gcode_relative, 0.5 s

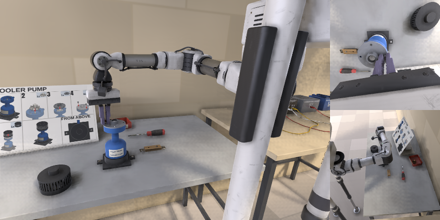R 589 378 181, 0 0 -100, -15 99 0, 8. Base. Camera -93 407 441, 88 -36 -31, -36 -93 4

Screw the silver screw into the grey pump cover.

G91 G1 X0.0 Y0.0 Z0.0 A-0.4 B0.0 C-59.7 S23.1
